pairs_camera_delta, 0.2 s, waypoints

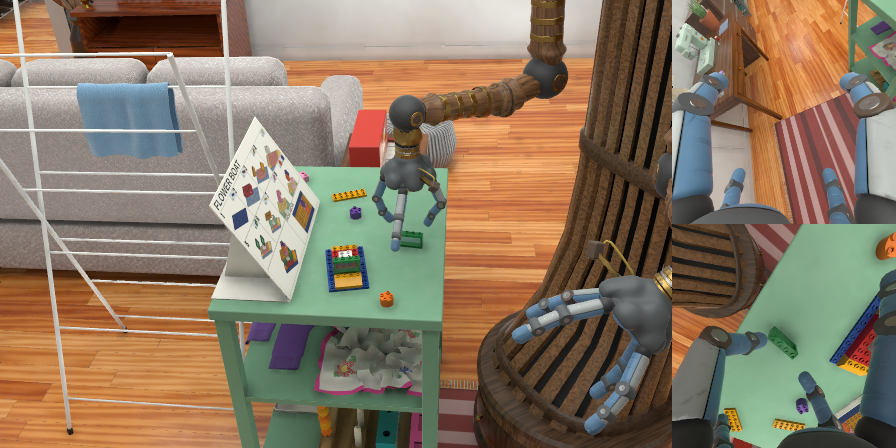R 179 -15 1800, 7 83 56, -95 -11 28, 72, tips 0 -46 179, 145 0 158, 0 46 179, -146 0 158. L 344 211 1107, -71 62 34, -17 -61 77, 195, tips 0 110 179, 110 0 179, 0 -110 179, -110 0 179. Base. Camera 1869, -7 -82 -57

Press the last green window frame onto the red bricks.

R: position x=+1 y=+5 z=+3 rotation rx=+0.2 ry=+0.0 rz=-0.1 grip=+1 thumb thumb_x=+0 thumb_y=+0 thumb_z=+0 index index_x=+0 index_y=+0 index_z=+0 middle middle_x=+0 middle_y=+0 middle_z=+0 ring ring_x=+0 ring_y=+0 ring_z=+0 | L: position x=+0 y=+0 z=+0 rotation rx=+0.0 ry=+0.0 rz=+0.0 | base forward=+0 left=+0 turn_left=+0.0
